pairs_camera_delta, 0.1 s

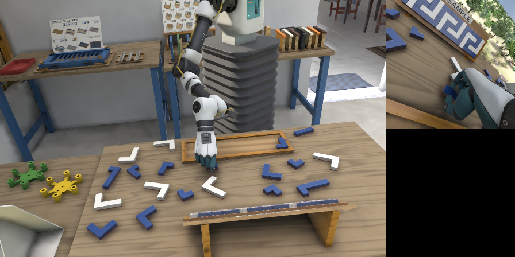R 68 143 1102, 8 85 52, -3 52 -85, 8, tips 18 30 106, 18 62 108, 6 44 69, -10 40 61, -21 40 55. Base. Camera 1536, -8 -85 -52

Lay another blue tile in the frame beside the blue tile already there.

position x=+13 y=-26 z=-4 rotation rx=+0.0 ry=-4.9 rz=-2.6 grip=-8 thumb thumb_x=+1 thumb_y=+10 thumb_z=-5 index index_x=+2 index_y=-12 index_z=-6 middle middle_x=+0 middle_y=+0 middle_z=-3 ring ring_x=+0 ring_y=+0 ring_z=-3 little little_x=+0 little_y=+0 little_z=-1 | base forward=+0 left=+0 turn_left=+0.0
